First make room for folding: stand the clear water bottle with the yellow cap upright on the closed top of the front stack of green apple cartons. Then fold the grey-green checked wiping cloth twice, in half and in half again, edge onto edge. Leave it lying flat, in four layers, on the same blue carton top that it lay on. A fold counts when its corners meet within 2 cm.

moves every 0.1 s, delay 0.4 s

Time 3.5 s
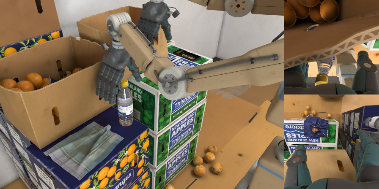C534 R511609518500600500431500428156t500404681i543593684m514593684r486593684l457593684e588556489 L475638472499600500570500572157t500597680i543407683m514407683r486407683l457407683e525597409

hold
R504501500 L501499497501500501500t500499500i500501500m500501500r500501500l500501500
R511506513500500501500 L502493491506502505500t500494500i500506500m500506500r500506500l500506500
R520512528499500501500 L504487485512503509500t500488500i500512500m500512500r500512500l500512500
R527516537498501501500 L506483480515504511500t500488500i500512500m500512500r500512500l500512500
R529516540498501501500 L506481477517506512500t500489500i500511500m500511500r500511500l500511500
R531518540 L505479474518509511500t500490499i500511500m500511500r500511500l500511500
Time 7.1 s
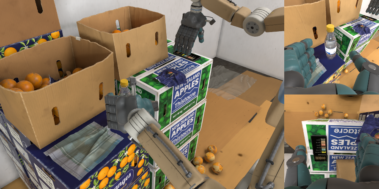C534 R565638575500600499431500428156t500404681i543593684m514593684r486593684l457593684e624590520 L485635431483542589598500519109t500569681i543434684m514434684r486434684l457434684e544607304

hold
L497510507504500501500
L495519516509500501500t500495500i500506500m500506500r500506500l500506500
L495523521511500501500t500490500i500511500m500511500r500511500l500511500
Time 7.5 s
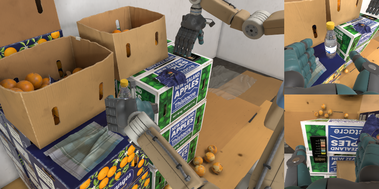C534 R565639575500600500431500428156t500404681i543593684m514593684r486593684l457593684e624591520 L485636431483542589598500519109t500569681i543434684m514434684r486434684l457434684e544607303

L495523520510500502500i500511500m500511500r500511500l500511500
L495522519510500502500t500500499i500499500m500499500r500499500l500499500
L495521519509500502500t500495500i500501500m500501500r500501500l500501500
L495517519507500501500t500497500i500502500m500502500r500502500l500502500
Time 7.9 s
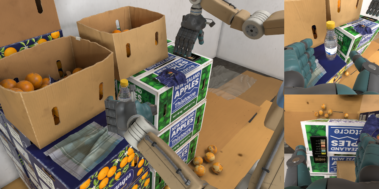C534 R565639575500600500431500428156t500404681i543593684m514593684r486593684l457593684e624591520 L484641436482534592598500519106t500568681i543436684m514436684r486436684l457436684e550620312

L496514517505500501500t500496500
L496510515t500500499i500499500m500499500r500499500l500499500
L496507515500499500500t500494500i500502500m500502500r500502500l500502500
L496505515t500499500
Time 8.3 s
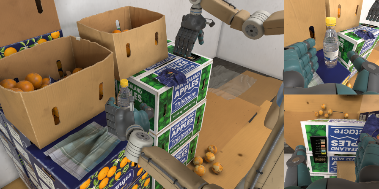C534 R565639575500600500431500428156t500404681i543593684m514593684r486593684l457593684e624591520 L482650446482520596598500519095t500562681i543442684m514442684r486442684l457442684e554631326

L497504514t500497500i500502500m500502500r500502500l500502500
L498503508t500492500i500504500m500504500r500504500l500504500
Lt500499500i500501500m500501500r500501500l500501500
hold
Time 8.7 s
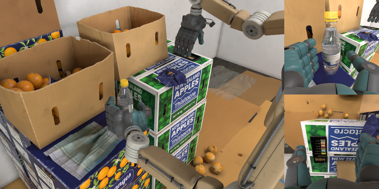C534 R565639575500600500431500428156t500404681i543593684m514593684r486593684l457593684e624591520 L480653453481517597598500519089t500559680i543444684m514444684r486444684l457444684e554635335

Lt500498500i500502500m500502500r500502500l500502500
Lt500492500i500508500m500508500r500508500l500508500
Lt500488500i500512500m500512500r500512500l500512500
Lt500488500i500512500m500512500r500512500l500512500
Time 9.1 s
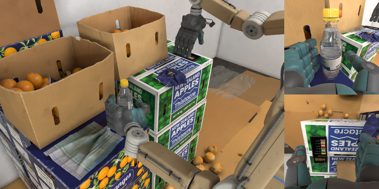C534 R565639575500600500431500428156t500404681i543593684m514593684r486593684l457593684e624591520 L479654457481517597598500519083t500555681i543447684m514447684r486447684l457447684e554635338

Lt500488500i500512500m500512500r500512500l500512500
Lt500488500i500512500m500512500r500512500l500507500
Lt500499499i500500499m500500499r500500499l500500499
Lt500494498i500500499m500500499r500500499l500500499
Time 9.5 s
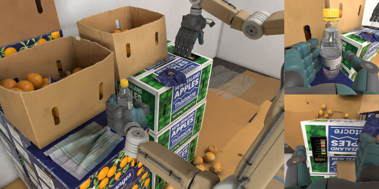C534 R565639575500600500431500428156t500404681i543593684m514593684r486593684l457593684e624591520 L479654457481517597598500519065t500548681i543456684m514456684r486456684l457456684e554635338

Lt500489497i500502498m500501498r500501498l500501498
Lt500486497i500504499m500504499r500504499l500504499
Lt500486497i500506499m500507499r500507499l500507499
Lt500487498
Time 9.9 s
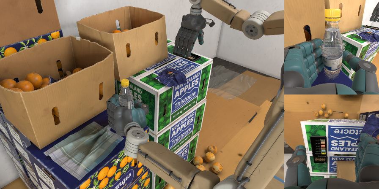C534 R565639575500600500431500428156t500404681i543593684m514593684r486593684l457593684e624591520 L479654457481517597598500519059t500545681i543460684m514460684r486460684l457460684e554635338

Li500506499
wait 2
L501482500
L502464503
L506454509
L511459515
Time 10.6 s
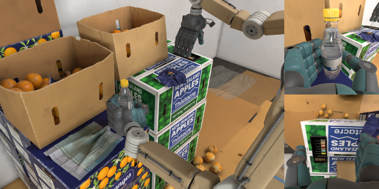C534 R565639575500600500431500428156t500404681i543593684m514593684r486593684l457593684e624591520 L479654457481517597598500519056t500542680i543461683m514461683r486461683l457461683e554635338

L519468527501498500500
L525478537501496500500
L526485544501495500500
L524490546500495500500
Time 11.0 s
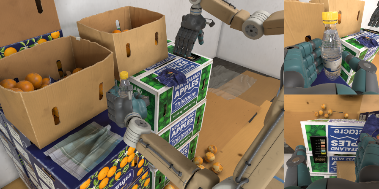C534 R565639575500600500431500428156t500404681i543593684m514593684r486593684l457593684e624591520 L481639460481518597598500519055t500542680i543461683m514461683r486461683l457461683e551633336

L519495547500497500500
L515497547
L511499547
L509500547500500500500
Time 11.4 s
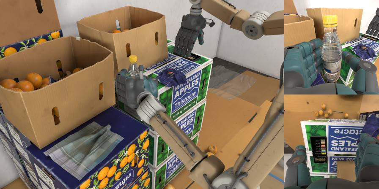C534 R565639575500600500431500428156t500404681i543593684m514593684r486593684l457593684e624591520 L491631477475518595597500525055t500542680i543461683m514461683r486461683l457461683e562642355

L507501547
L506502547
L505503547
L504504545
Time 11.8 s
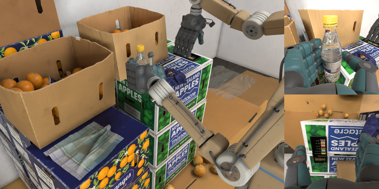C534 R565639575500600500431500428156t500404681i543593684m514593684r486593684l457593684e624591520 L497630498473518595596499527055t500542680i543461683m514461683r486461683l457461683e568643378

L501510533
L499515520
L498512508
hold
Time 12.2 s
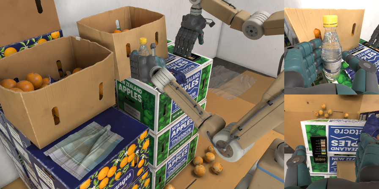C534 R565639575500600500431500428156t500404681i543593684m514593684r486593684l457593684e624591520 L499630520473517595596499527055t500542680i543461683m514461683r486461683l457461683e568638395

hold
hold
hold
hold
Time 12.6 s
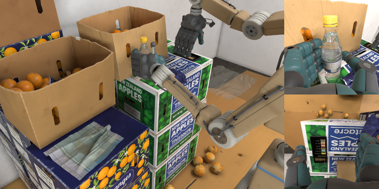C534 R565639575500600500431500428156t500404681i543593684m514593684r486593684l457593684e624591520 L499635529473517595596499527055t500542680i543461683m514461683r486461683l457461683e567636399

hold
L499499498
hold
hold
hold
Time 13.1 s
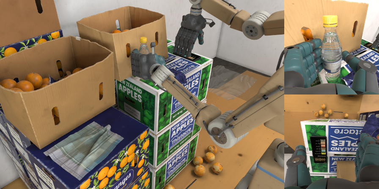C534 R565639575500600500431500428156t500404681i543593684m514593684r486593684l457593684e624591520 L499635528473518595596500528055t500542680i543461683m514461683r486461683l457461683e567636399

L500503498
L500506498
L500507498
L501507499t500491498i500504499m500504499r500504499l500504499
Lt500497500i500501500m500501500r500501500l500501500
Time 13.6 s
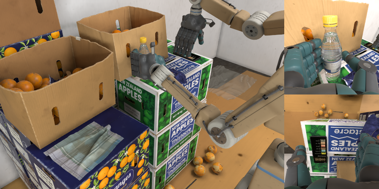C534 R565639575500600500431500428156t500404681i543593684m514593684r486593684l457593684e624591520 L499635528473518595596500528055t500542680i543461683m514461683r486461683l457461683e567636399

Lt500501500i500499500m500499500r500499500l500499500
Lt500501500i500499500m500499500r500499500l500499500
L499503498t500502500i500498500m500498500r500498500l500498500
Lt500502500i500497500m500497500r500497500l500497500
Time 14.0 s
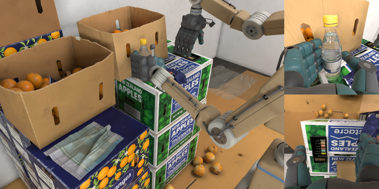C534 R565639575500600500431500428156t500404681i543593684m514593684r486593684l457593684e624591520 L499637528473517595596500528056t500542680i543461683m514461683r486461683l457461683e567636399

Lt500505500i500494500m500494500r500494500l500494500
Lt500510500i500491500m500491500r500491500l500491500
Lt500510500
Lt500507500
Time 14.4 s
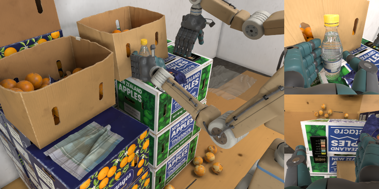C534 R565639575500600500431500428156t500404681i543593684m514593684r486593684l457593684e624591520 L499638528473518595596500528061t500545680i543459683m514459683r486459683l457459683e567636399

Lt500503500
hold
Lt500499500
hold
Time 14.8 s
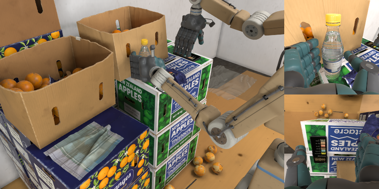C534 R565639575500600500431500428156t500404681i543593684m514593684r486593684l457593684e624591520 L499638528473518595596500528077t500553680i543451683m514451683r486451683l457451683e567636399

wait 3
L501500499
hold
hold
L500501498
hold
L501500496
L504498484
L508495471
L509494464
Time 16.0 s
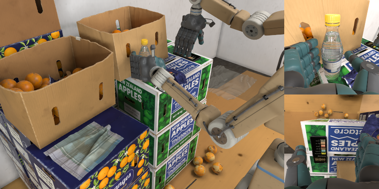C534 R565639575500600500431500428156t500404681i543593684m514593684r486593684l457593684e624591520 L499638528473518595596500528078t500554680i543450683m514450683r486450683l457450683e567636399

L508494463500501501500t500497500i500503500m500503500r500503500l500503500
L503498459494503502500t500491500i500508500m500508500r500508500l500508500
L498500454486506504500t500488500i500512500m500512500r500512500l500512500
L490503447476509507500t500488500i500512500m500512500r500512500l500512500
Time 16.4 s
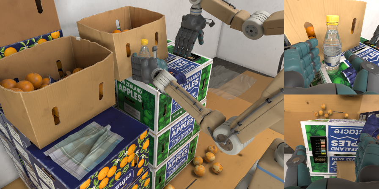C534 R565639575500600500431500428156t500404681i543593684m514593684r486593684l457593684e624591520 L502636518473518595596500528078t500554680i543450683m514450683r486450683l457450683e572640392

L483508442469512509500t500488500i500511500m500511500r500511500l500511500
L480509441466513510500t500497500i500501500m500501500r500501500l500501500
L480509441464514511500t500488498i500505499m500505499r500505499l500505499
L480509441464514511500t500497500i500503500m500503500r500503500l500503500
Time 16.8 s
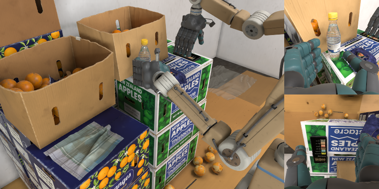C534 R565639575500600500431500428156t500404681i543593684m514593684r486593684l457593684e624591520 L502636499478535591597511520059t500545680i543460683m514460683r486460683l457460683e568642380

L480510441464513510500t500496500
L480511442464513510500t500491499i500504500m500504500r500504500l500504500
L480513444464514510500t500499500i500501500m500501500r500501500l500501500
L478517448468513506500t500494499i500503500m500503500r500503500l500503500
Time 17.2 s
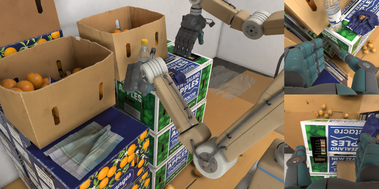C534 R565639575500600500431500428156t500404681i543593684m514593684r486593684l457593684e624591520 L494641474485573566595529491045t500537680i543466683m514466683r486466683l457466683e545635371

L476520451472512500500t500502501i500499500m500499500r500499500l500499500
L473524455478511494500
L471527460484510489500
L470529463487509486500
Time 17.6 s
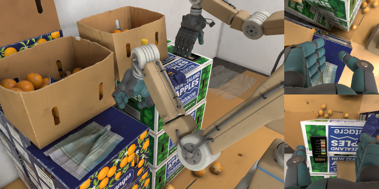C534 R565639575500600500431500428156t500404681i543593684m514593684r486593684l457593684e624591520 L485647450483595527587528459039t500533679i543469683m514469683r486469683l457469683e536629373

L471529466488508487500
L478527475491506491500
L487525484494504495500
L494522492497502498500
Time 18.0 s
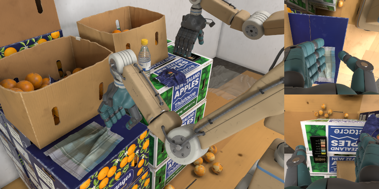C534 R565639575500600500431500428156t500404681i543593684m514593684r486593684l457593684e625591520 L473659433500600502581502441041t500534680i543468683m514468683r486468683l457468683e526621372

L498518497
L501511499
L501505499
hold
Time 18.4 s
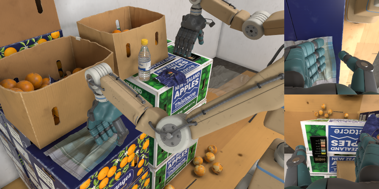C534 R565639575500600500431500428156t500404681i543593684m514593684r486593684l457593684e625591520 L467669425511599492576487436041t500535680i543468683m514468683r486468683l457468683e522616375

Li500499501m500499501r500499501l500499501
L502504497
L510503491
L518504484501499500500l500498501
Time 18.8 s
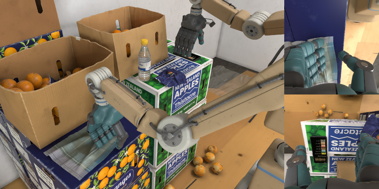C534 R565639575500600500431500428156t500404681i543593684m514593684r486593684l457593684e624591520 L467671425509599492576488436040t500535680i543469683m514469683r486469683l457469683e523617375

L520507481505499506500
L519509482511500513500i500499500r500499500
L515512485515500517500
L511514488517500519500l500500499
L508515491517499519500r500501500l500501500
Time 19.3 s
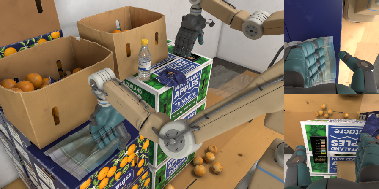C534 R565639575500600500431500428156t500404681i543593684m514593684r486593684l457593684e624591520 L471671422507600494577491436042t500535680i543468684m514468684r486468684l457468684e527622366

L508515491517499519500i500501500
L508514491517500519500m500502500
L508514491517500519500i500502500
L508514492517500519500r500503500l500503500
